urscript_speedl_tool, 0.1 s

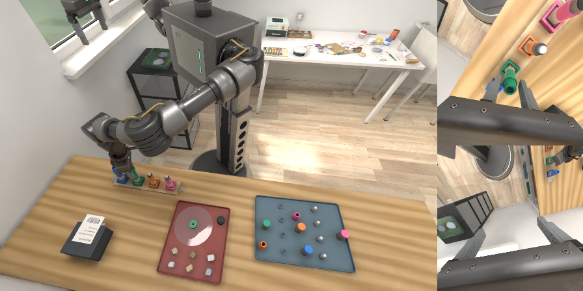R -467 295 784, -6 100 7, -23 5 -97, 110. L -398 745 455, 0 100 0, 28 0 -96, 37. Base. Camera 1646, -1 78 63, 100 2 0

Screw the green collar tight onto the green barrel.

speedl(in_tool([0.000, 0.000, 0.000, 0.00, 0.00, 0.00]), a=5) # right
rq_move(0) # right
speedl(in_tool([-0.007, -0.001, 0.000, 0.00, 0.00, 0.00]), a=5) # left
rq_move(254) # left
set_base([0.000, 0.000, 0.00])
